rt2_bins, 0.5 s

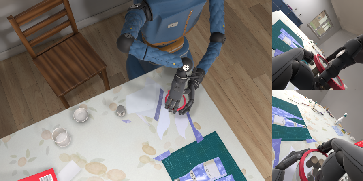R 630 -289 174, 1 -1 -100, 64 -76 2, 96, tips 16 -14 121, 29 107 123, 6 107 124, -17 100 120. L 626 -284 143, -4 -100 0, -100 4 0, 96, tips 17 13 122, 29 -104 124, 6 -102 125, -18 -102 121. Camera 1107 -733 1640, -39 17 -91, 45 90 -2

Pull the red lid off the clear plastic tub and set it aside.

0 128 128 128 128 128 128 17 128 128 128 128 128 128 128 128 128 129 129 128 128 128 128 128 128 128 45 128 114 131 127 135 130 128 130 128 128 131 128
